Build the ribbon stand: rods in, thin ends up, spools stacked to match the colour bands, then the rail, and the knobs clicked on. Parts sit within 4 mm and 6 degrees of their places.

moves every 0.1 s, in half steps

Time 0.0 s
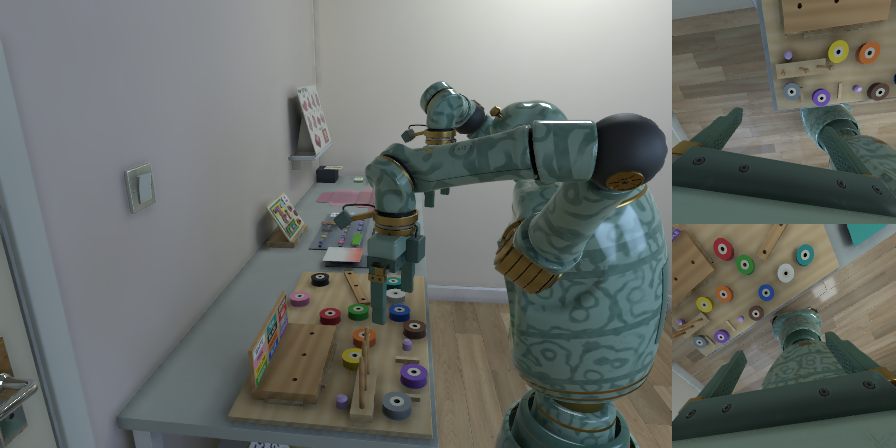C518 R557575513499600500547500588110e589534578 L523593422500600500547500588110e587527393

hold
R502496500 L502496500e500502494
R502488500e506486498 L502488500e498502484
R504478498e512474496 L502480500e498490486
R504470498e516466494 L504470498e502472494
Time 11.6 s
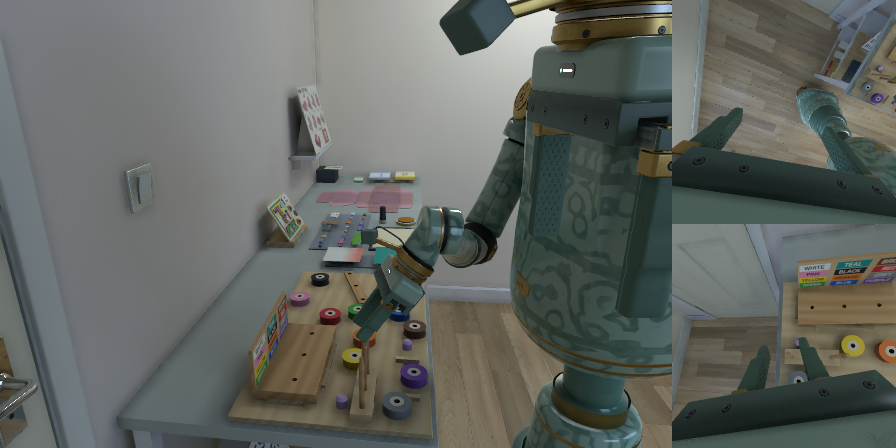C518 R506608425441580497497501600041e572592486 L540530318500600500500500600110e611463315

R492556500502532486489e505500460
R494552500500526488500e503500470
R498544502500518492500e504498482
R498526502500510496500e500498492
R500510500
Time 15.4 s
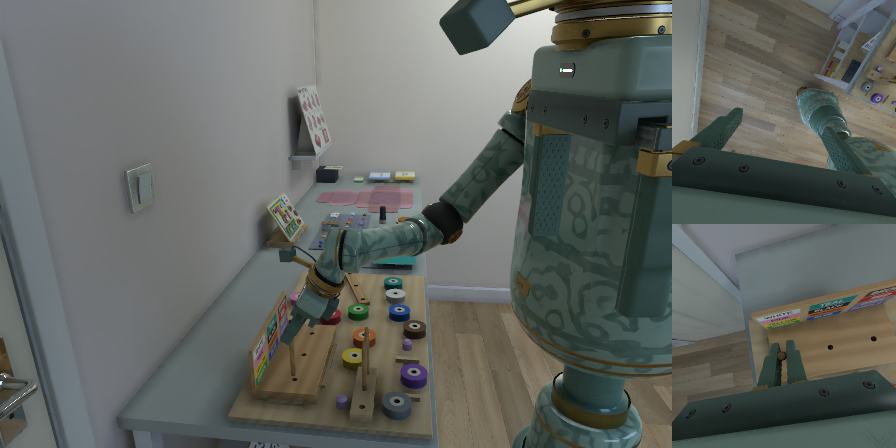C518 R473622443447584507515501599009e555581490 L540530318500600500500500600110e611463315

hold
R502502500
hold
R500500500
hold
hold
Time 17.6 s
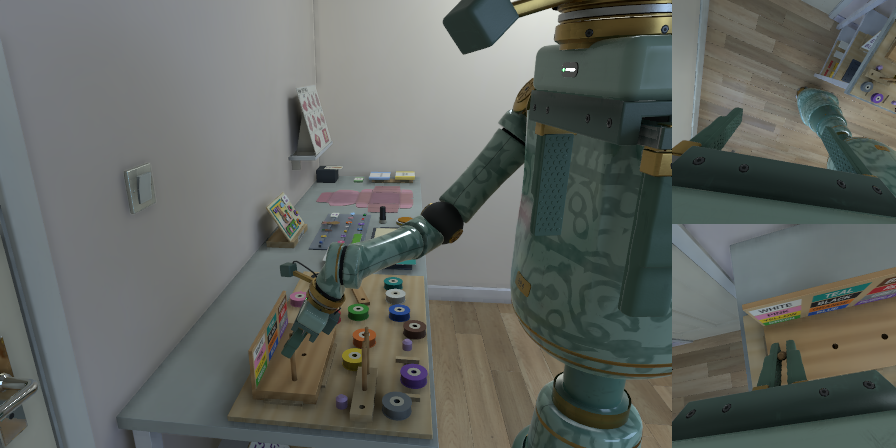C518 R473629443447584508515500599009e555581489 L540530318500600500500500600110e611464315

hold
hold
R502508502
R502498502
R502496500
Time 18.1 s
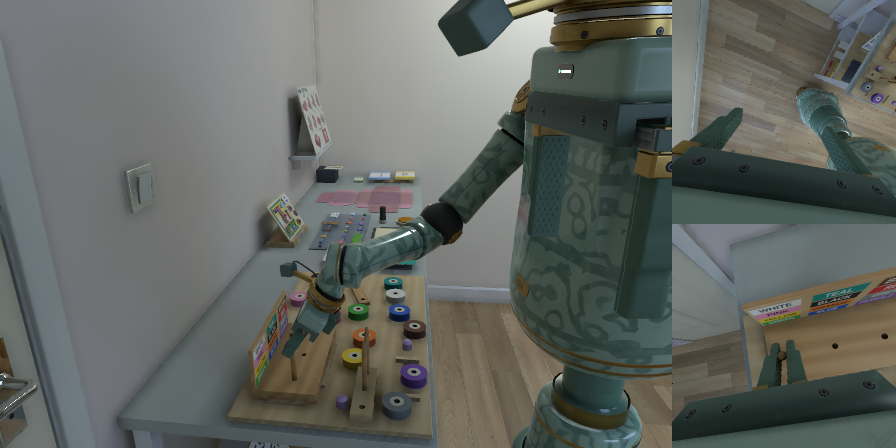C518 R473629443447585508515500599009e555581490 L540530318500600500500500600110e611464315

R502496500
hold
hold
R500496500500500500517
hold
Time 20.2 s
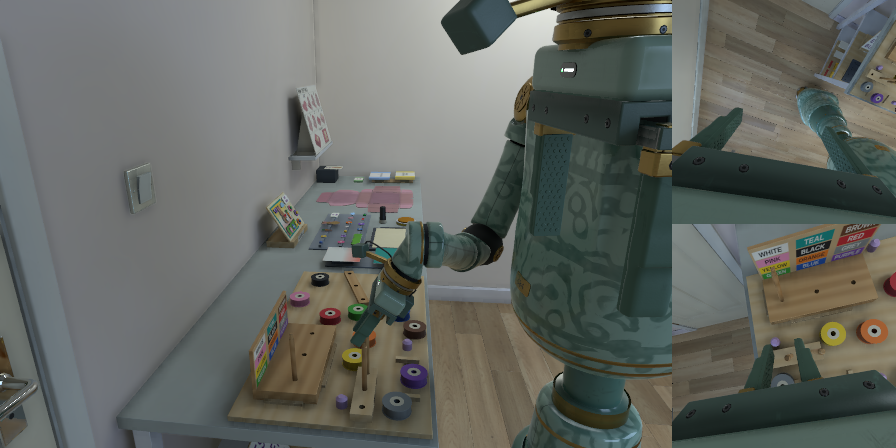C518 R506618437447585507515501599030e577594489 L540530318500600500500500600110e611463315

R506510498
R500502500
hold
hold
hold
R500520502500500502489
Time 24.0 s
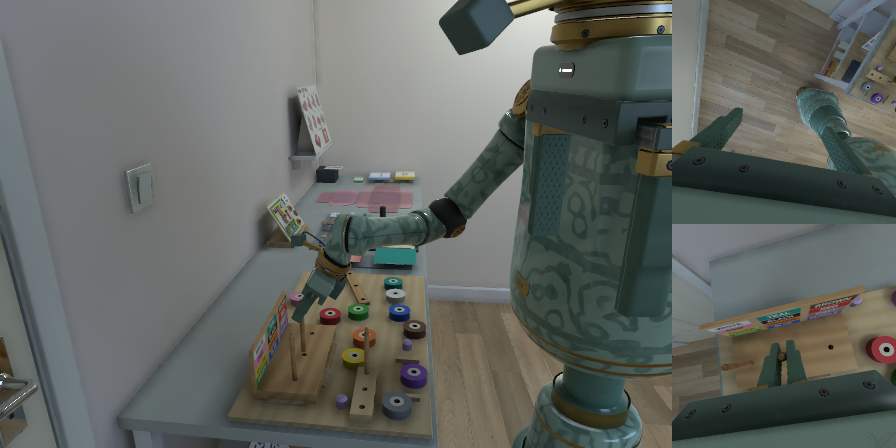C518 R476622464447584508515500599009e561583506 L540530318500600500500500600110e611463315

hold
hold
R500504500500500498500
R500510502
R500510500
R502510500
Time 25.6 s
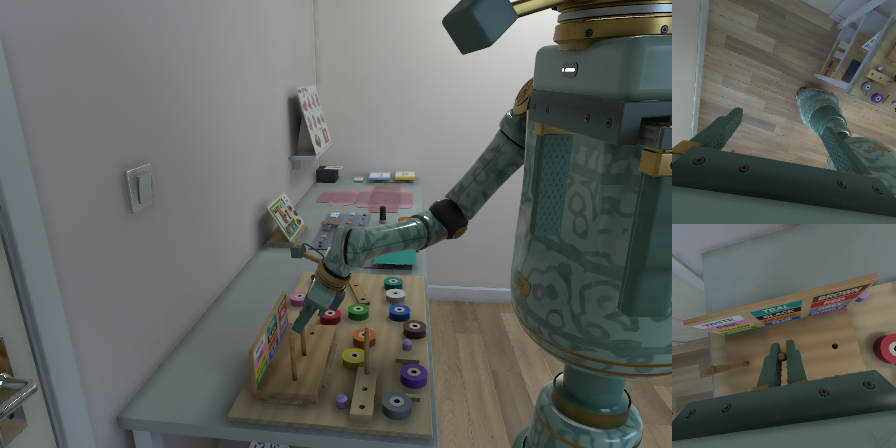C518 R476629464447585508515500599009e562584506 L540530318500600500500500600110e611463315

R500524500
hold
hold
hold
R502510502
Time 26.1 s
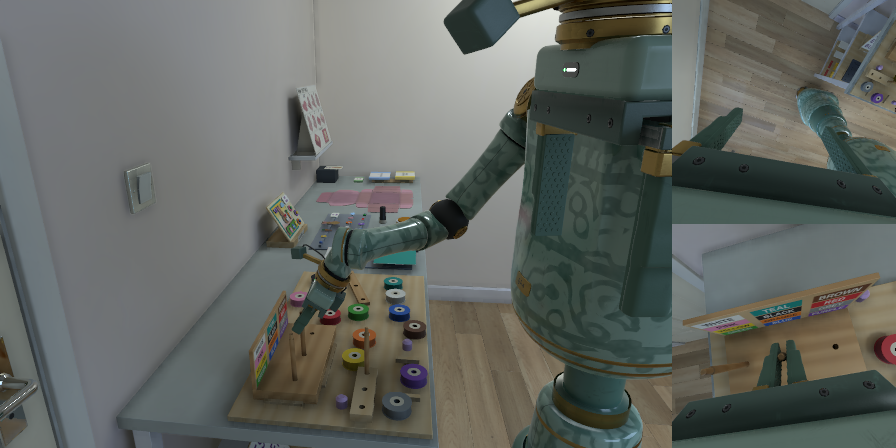C518 R476629464447584508515500599009e562584505 L540530318500600500500500600110e611463315

R502500502
R502496500
hold
hold
hold
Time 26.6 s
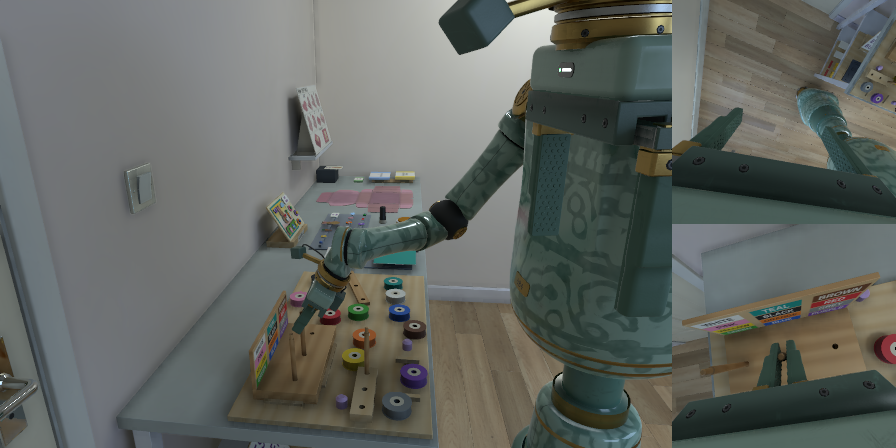C518 R476629464447585508515500599009e562584506 L540530318500600500500500600110e611463315

R502498500
hold
hold
hold
R500498500500500500500
hold
hold
hold
R502498500500500500517
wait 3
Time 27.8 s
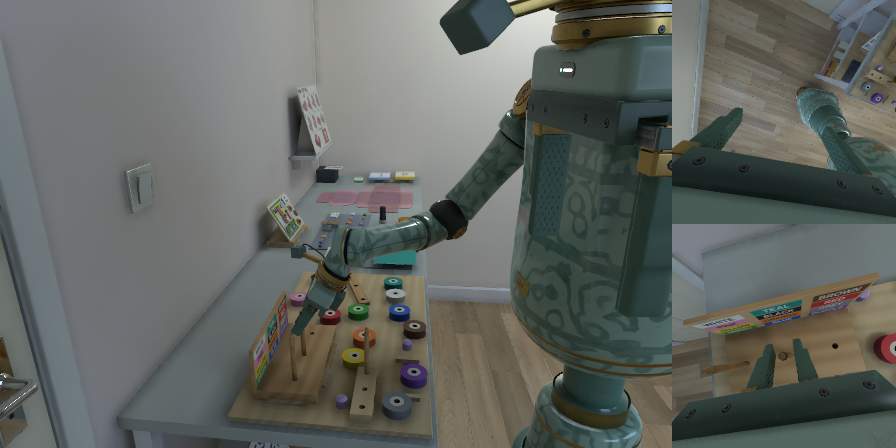C518 R476628464447585508515500599026e562584506 L540530318500600500500500600110e611463315

hold
R512490500
R528474497
R548462489
R565458476500500500503
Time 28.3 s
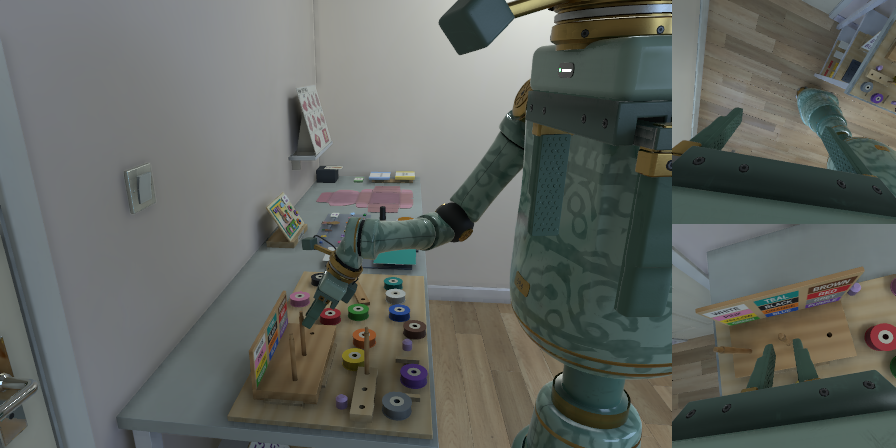C518 R484622462447585508515500599026e565586506 L540530318500600500500500600110e611463315

R575462468
R579470464500500500500e542524483
R579478460e543524479
R579490458e547524471
R565504464e541518477
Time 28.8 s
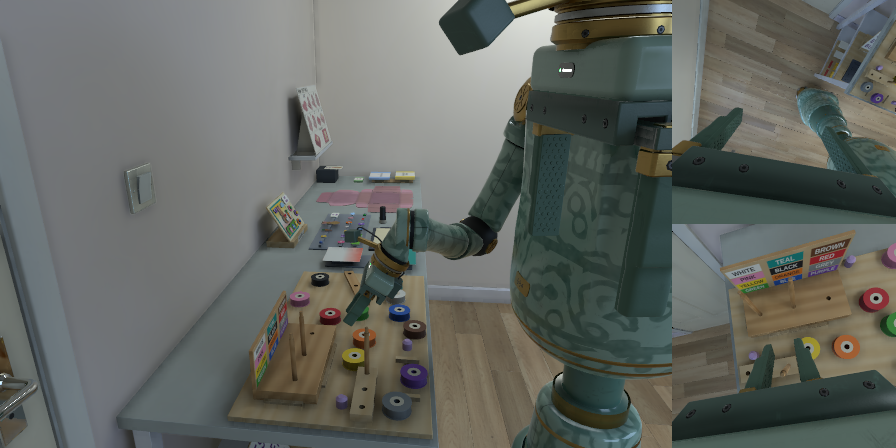C518 R505617452447584507515501599029e578593501 L540530318500600500500500600110e611463315

R543516475e526510491
R522520487
R508514496
hold
hold
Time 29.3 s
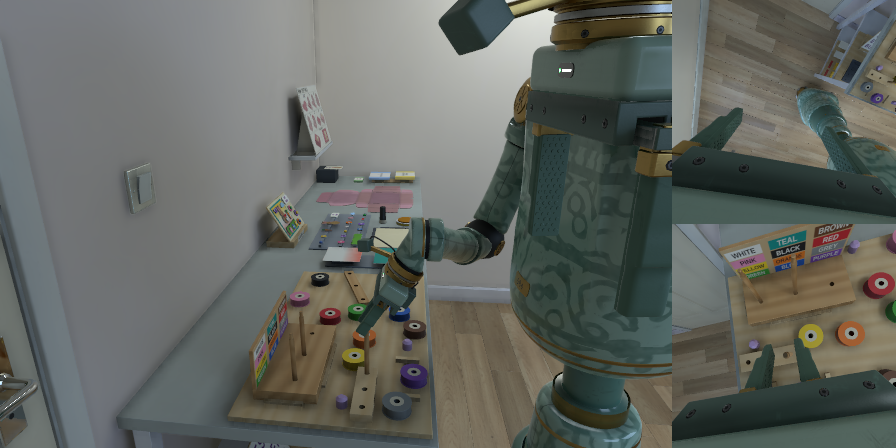C518 R509620449447585508515500599029e581594500 L540530318500600500500500600110e611463315

R500502500498500500490
R500520500
R502538502
R502542500
R500536500500500500500
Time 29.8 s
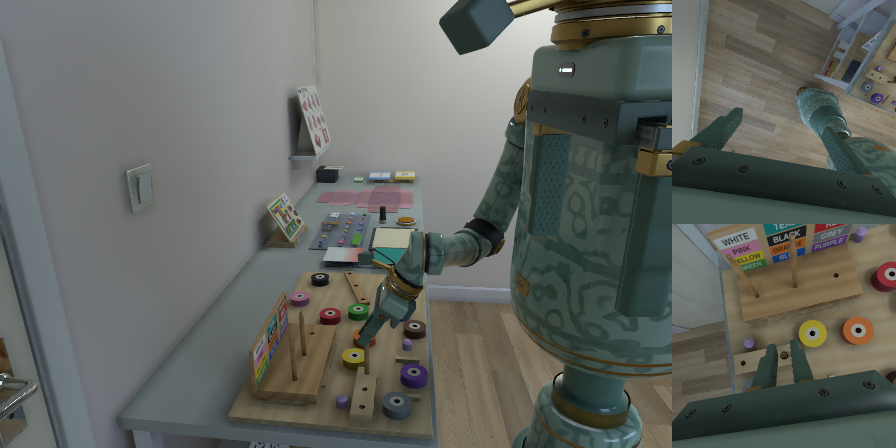C518 R509628449447584507515501599019e582594502 L540530318500600500500500600110e611463315

R500522500
R500510500
hold
hold
R502498500500500500481
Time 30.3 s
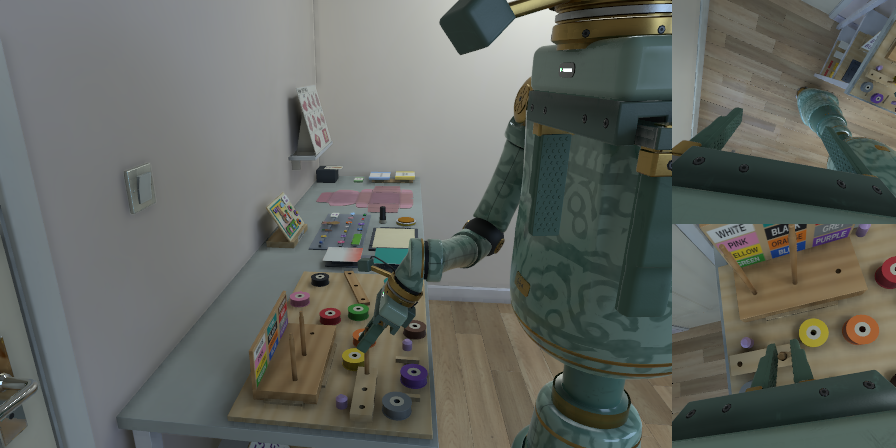C518 R509630449447584507515501599019e582594503 L540530318500600500500500600110e611463315

hold
R500500500
hold
hold
R500500500
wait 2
R500482500
R498464502e496500496
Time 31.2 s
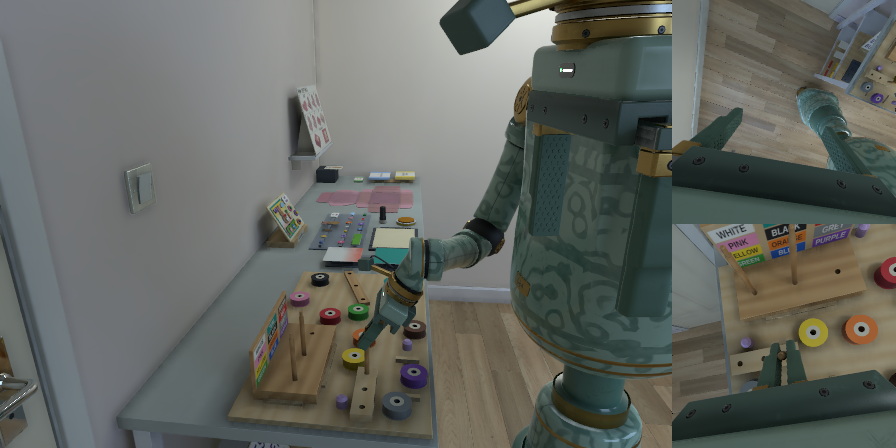C518 R509628449447585507515501599009e582594502 L540530318500600500500500600110e611463315

R486454516e488496502
R473452535e484492510
R457458553e477488525
R444470567e469480539
R438482574e469476545
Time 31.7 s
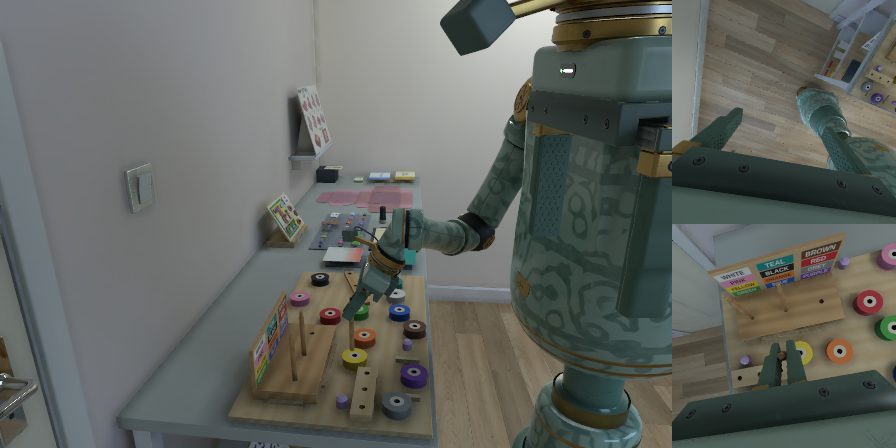C518 R500617461447585507515501599009e577591508 L540530318500600500500500600110e611464315

R438488574e469472547
R438494574
R438500574
R444510567
R451518557
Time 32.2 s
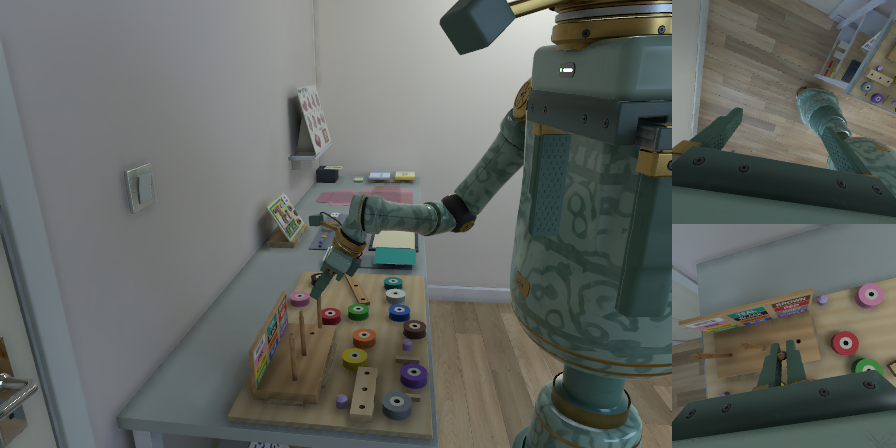C518 R483617480447585507515501599008e570584519 L540530318500600500500500600110e611463315

R471522535
R490524514
R500516504502500500500
R502508500
hold
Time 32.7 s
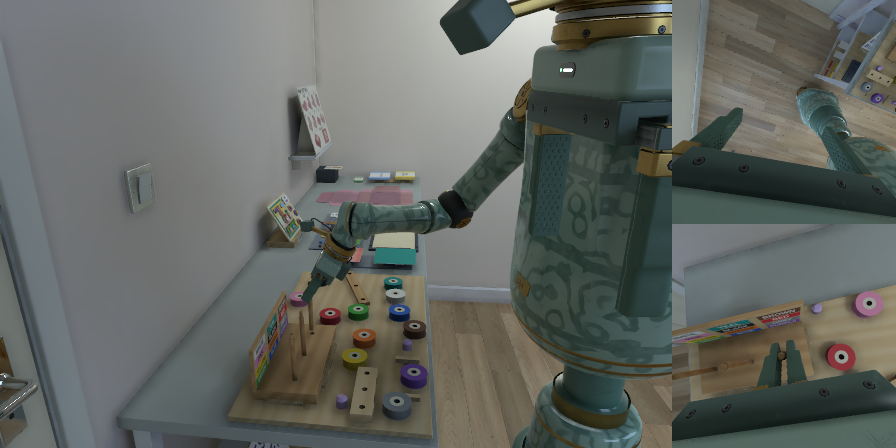C518 R479622485447585508515500599009e569583521 L540530318500600500500500600110e611463315

R500504500
R500504500
hold
hold
R502504500
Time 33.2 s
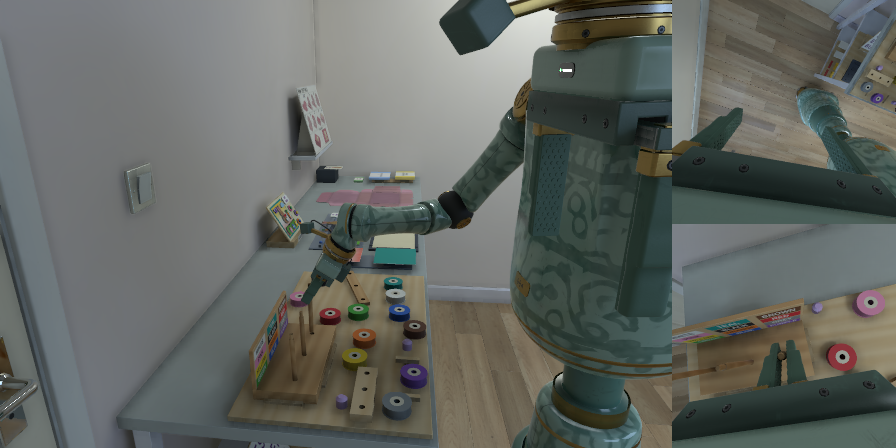C518 R479623485447585508515500599009e569583521 L540530318500600500500500600110e611463315

R502506500498498502500
R502508500
R502510500500500500500
R500512500
R500512500
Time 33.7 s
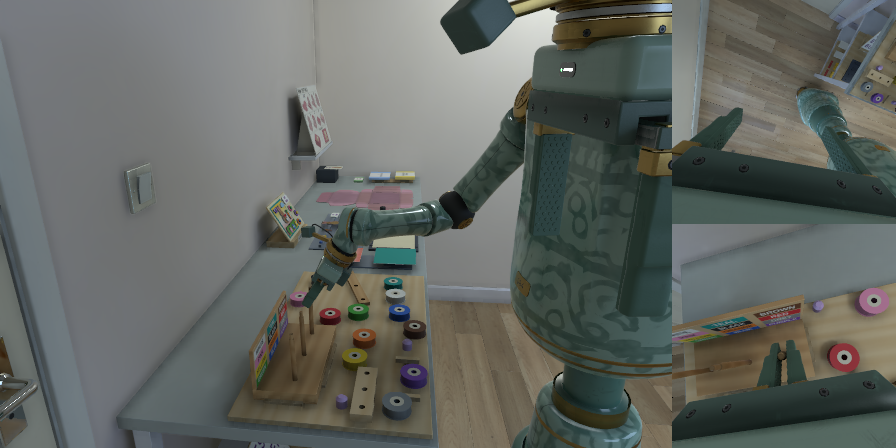C518 R479625485447584507515501599009e570583521 L540530318500600500500500600110e611463315

R500510500
hold
hold
R500514500
R500520500
R500524500
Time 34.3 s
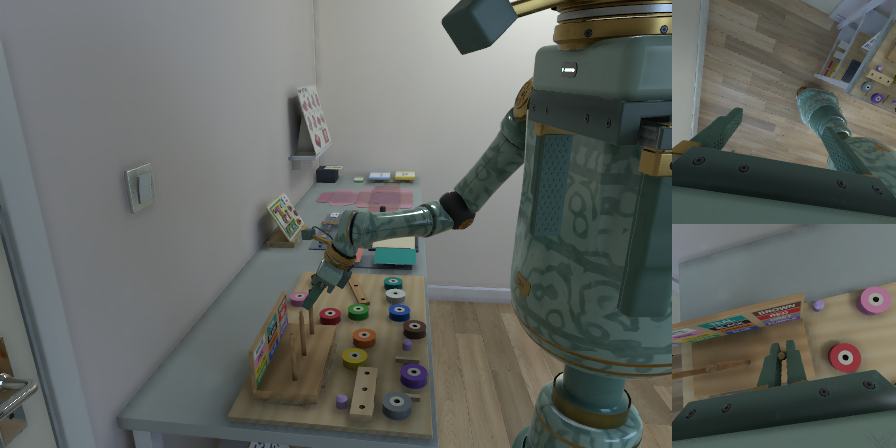C518 R479627485447584507515501599009e570583521 L540530318500600500500500600110e611463315

R500524500
R500524500
R500524500
hold
hold
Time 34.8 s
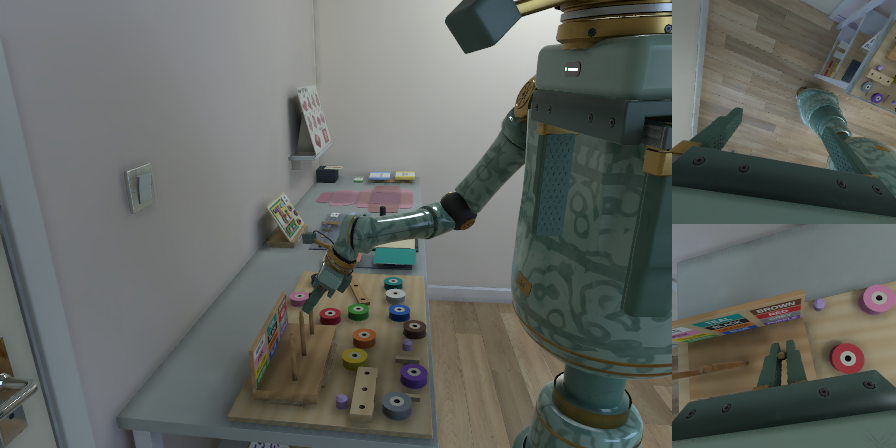C518 R479629485446583508515500599009e570584520 L541530318500600500500500600110e611463315

hold
R502510500
R502500500
R502496500e494494506
hold
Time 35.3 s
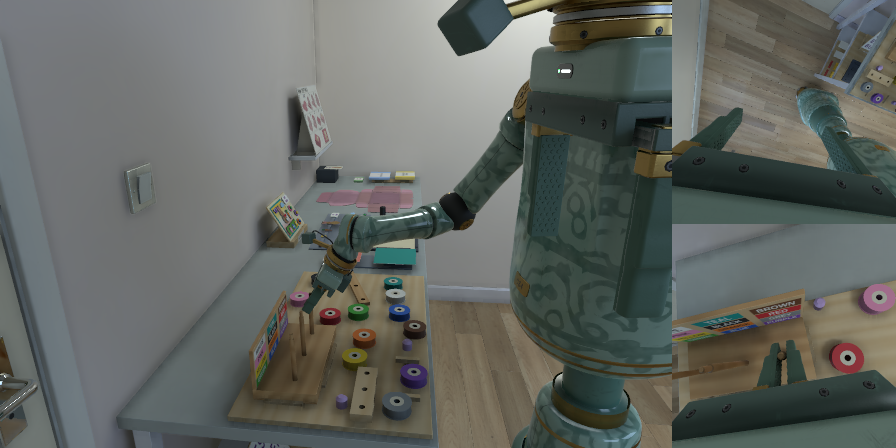C518 R479629485447584507515501599009e570584521 L540530318500600500500500600110e611464315

hold
R502496498500500500517
hold
hold
hold
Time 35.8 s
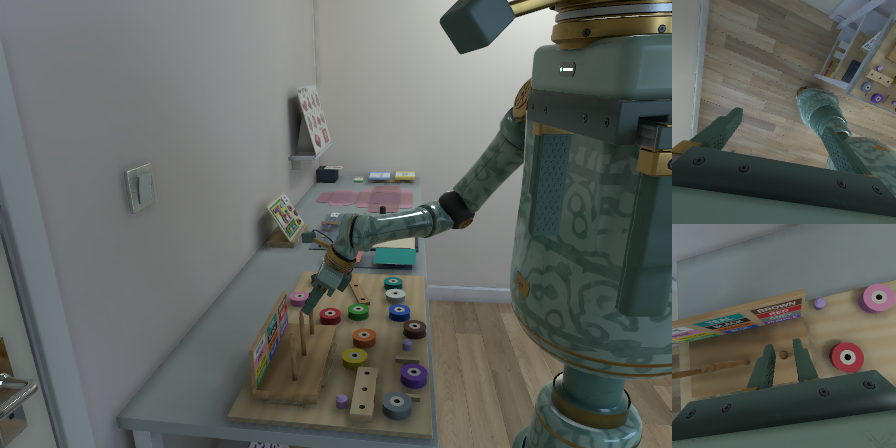C518 R479628485447584507515501599026e570583521 L540530318500600500500500600110e611463315

hold
R500502500
R504498502
R522482501
R544470509500500500513
R561478534
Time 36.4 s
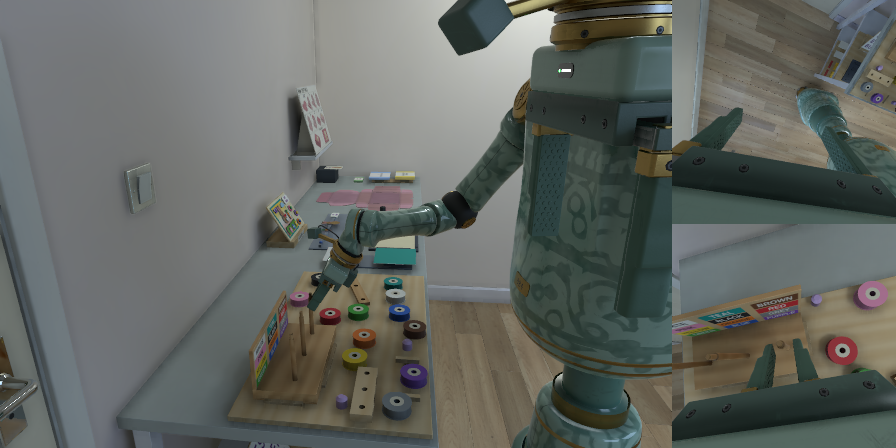C518 R484625486447584507515501599030e573584524 L540530318500600500500500600110e611463315

R572496560500500500527
R570514576
R564528582500500500511
R556538583
R550544575
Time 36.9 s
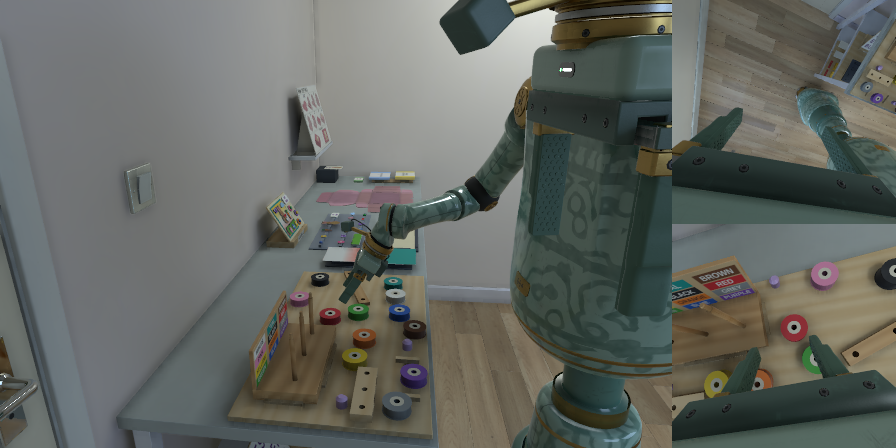C518 R502630505446584507515501599068e592577542 L540530318500600501500499600110e611463315

R537546557
R523542535
R510526516
R504510506
R500502500
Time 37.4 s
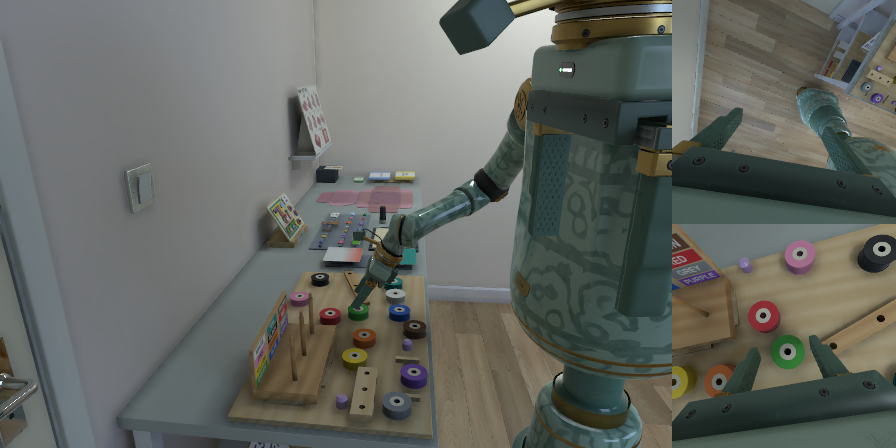C518 R508639514446584507515501599068e598574546 L540530318500600500500500600110e611463315

hold
hold
hold
R500518502502502498495
R498538502
R498542502
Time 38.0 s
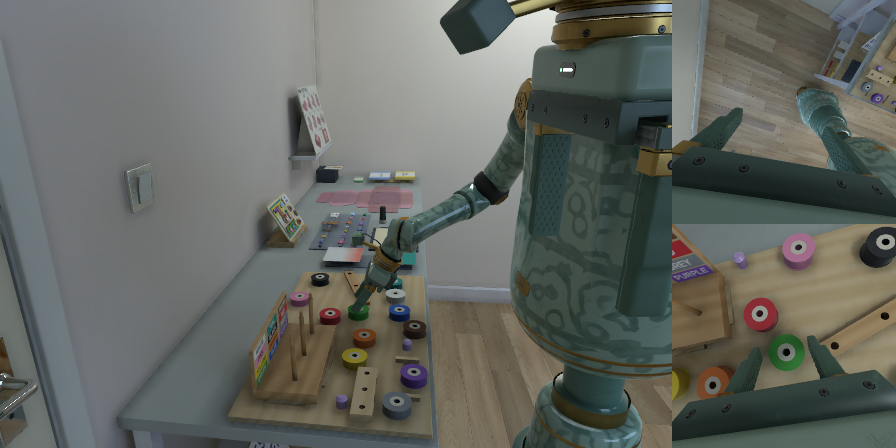C518 R508643514447585509516500599063e598576544 L540530318500600500500500600110e611463315

R500534500
R502520500
R502510500
R500504500
hold
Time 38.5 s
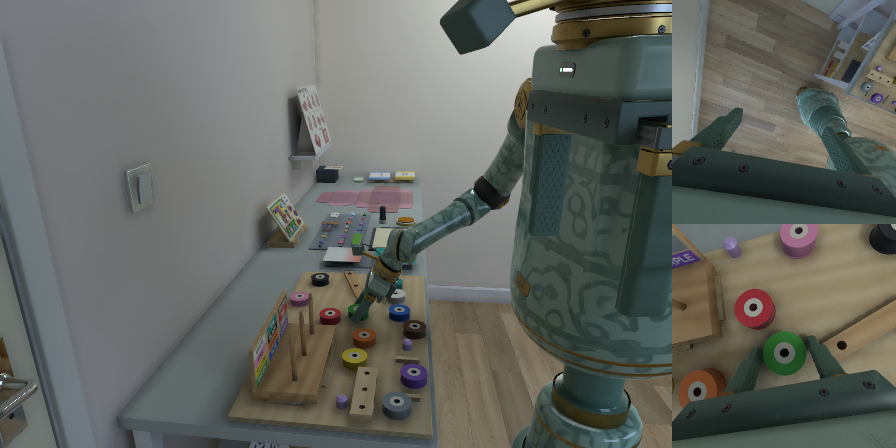C518 R508648514447585508515500599063e598578542 L540530318500600500500500600110e611463315

hold
R502500500500500500480
hold
hold
hold
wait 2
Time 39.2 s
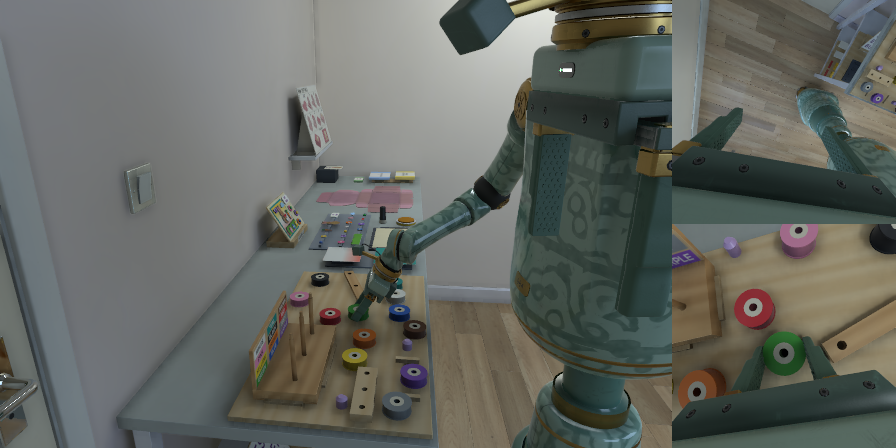C518 R508648514447585508515500599051e598578542 L540530318500600500500500600110e611463315

R498478498e496488512
R496454492500500502500
R487436472500500504500
R479428451500500504500
R470430435500500506500
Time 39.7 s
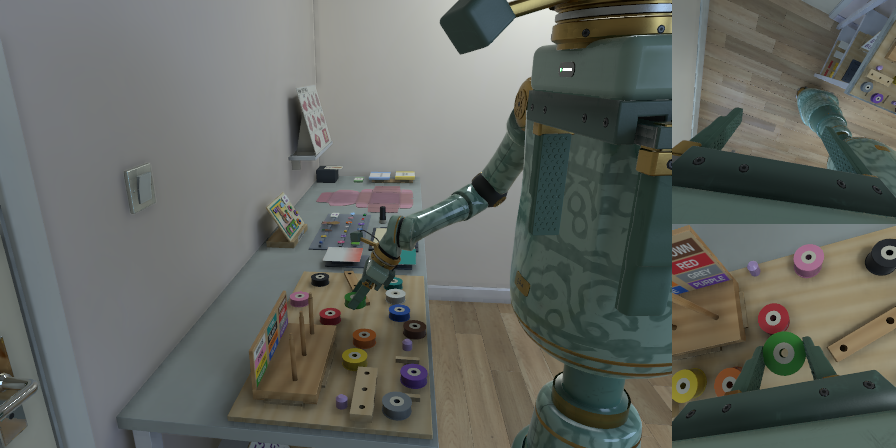C518 R505636509445583509516500599051e595577543 L540530318500600500500500600110e611463315

R466438427500500506500
R464444423502500506500
R462446421502500508500
R462450419500500508500
R464454417500500508500e450522433
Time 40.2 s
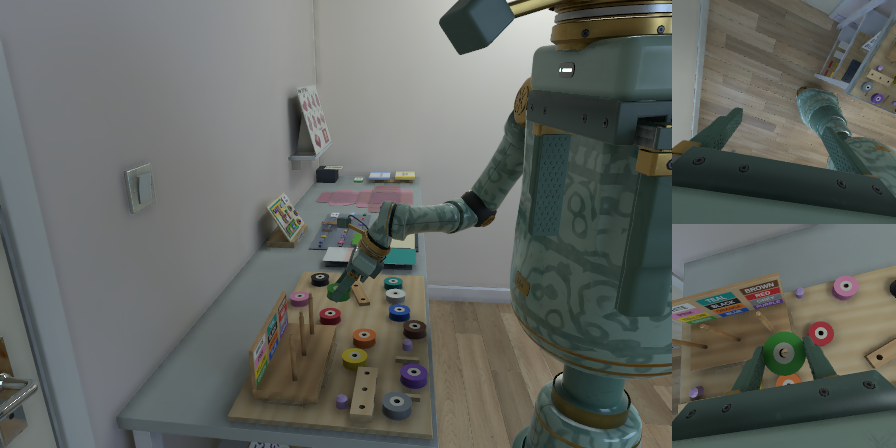C518 R495620487441580509516500599051e584586527 L540530318500600500500500600110e611463315

R464456415500500508500e448516431
R462460415500498506500
R460462415500498506500
R460464413500500508500
R462468411500500508500
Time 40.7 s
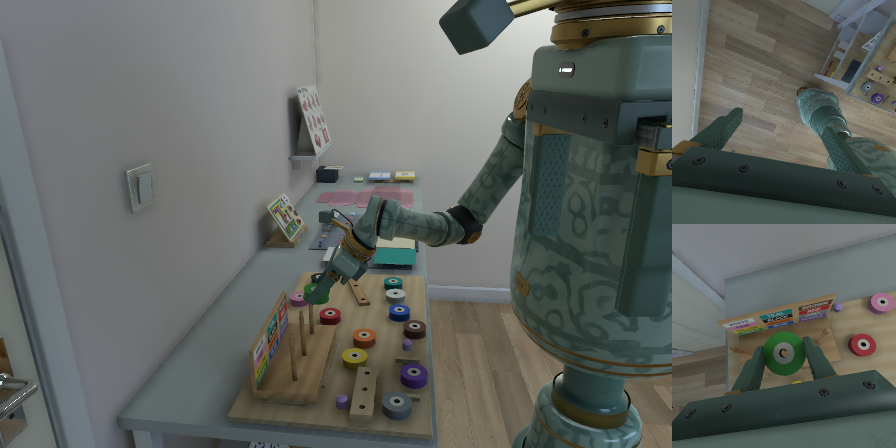C518 R484609464436576510515500599051e570589507 L540530318500600500500500600110e611463315

R462476411500500506500e452486427
R462488417500500506500e454480437
R466502427500500506500
R481518454
R494526484
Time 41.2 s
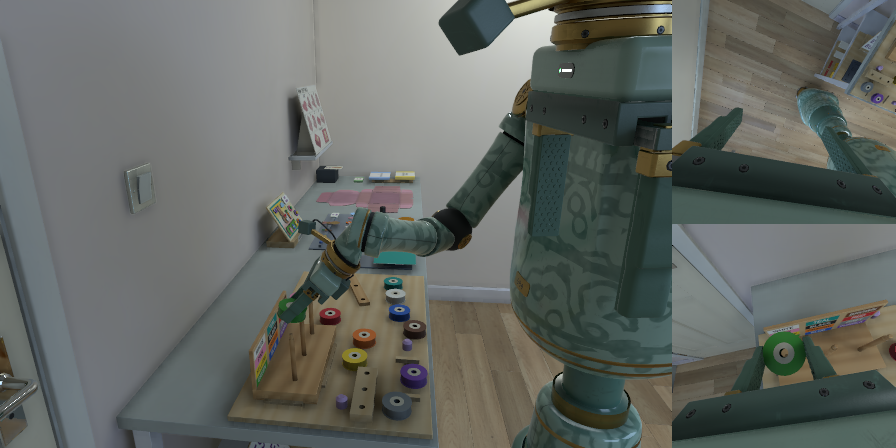C518 R475608443432573511516500599051e560585490 L540530318500600500500500600110e611463315

R500520500
R502510502
hold
hold
hold
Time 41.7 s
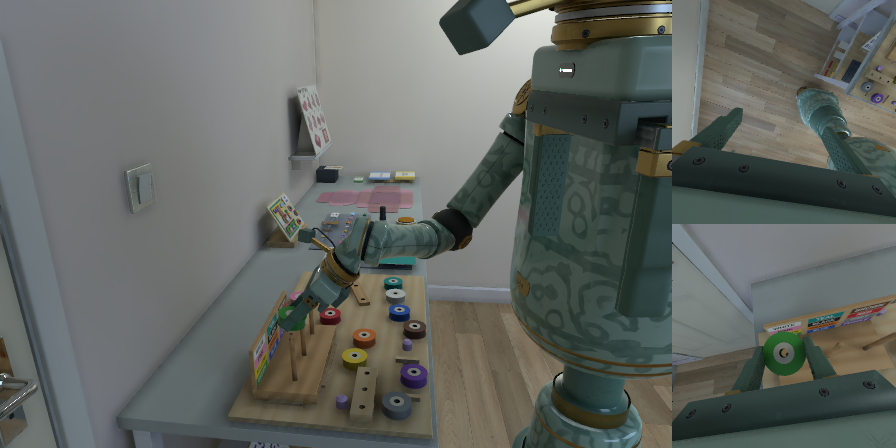C518 R474610443432573510515500599051e560585490 L540530318500600500500500600110e611463315

hold
hold
hold
R498514502500500498500
R498530502500498496500
R500532500
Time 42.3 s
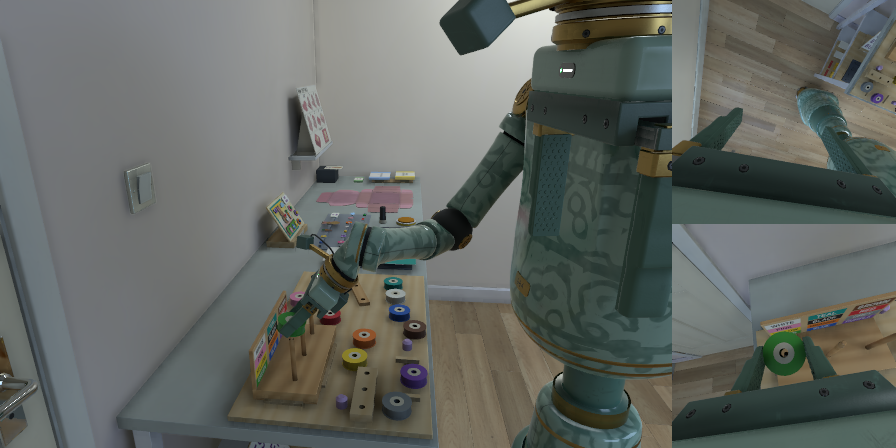C518 R474615443433574510515500599051e560585491 L540530318500600500500500600110e611463315

R502528500500500498500
R502522500
R502518500500500498500
R500518500498500484500e488492494
R498522500495500472500e478484485
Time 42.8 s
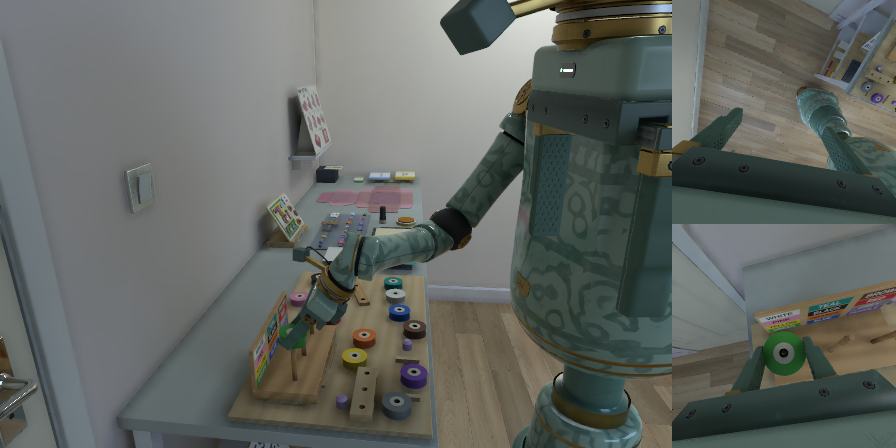C518 R474621443440579509515500599051e560585490 L540530318500600500500500600110e611463315

R498532500497500476500e484488486
R502546500498500486500e492494492
R502558500
R500562500
R502560500
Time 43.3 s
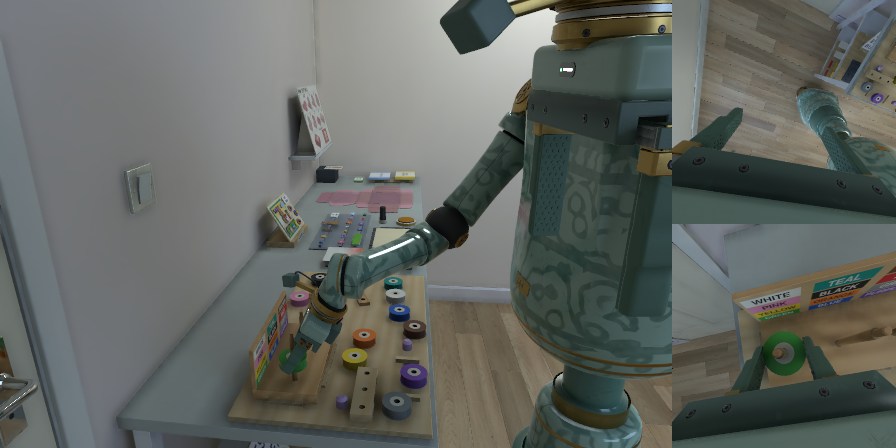C518 R474636443447585508515500599051e557583487 L540530318500600500500500600110e611463315

R502552500
R502534500
R500516500
R500506500
R500502500
hold
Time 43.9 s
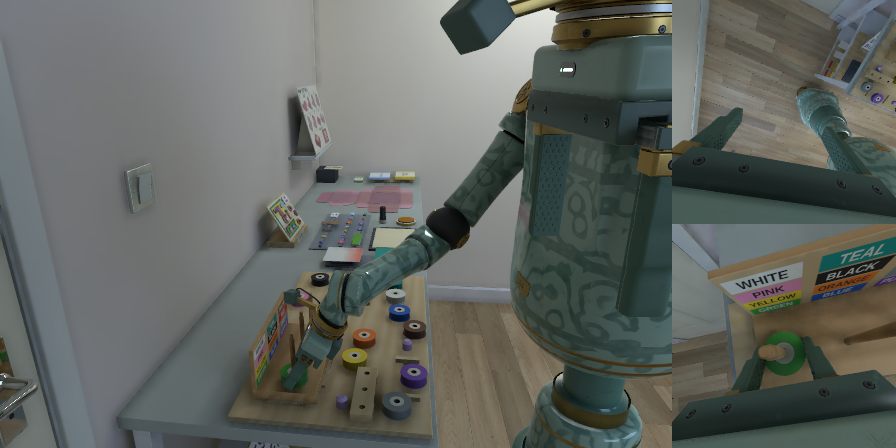C518 R474642443447585508514500599051e557583486 L540530318500600500500500600110e611463315

hold
R500500500500500500512
hold
hold
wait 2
R502498502
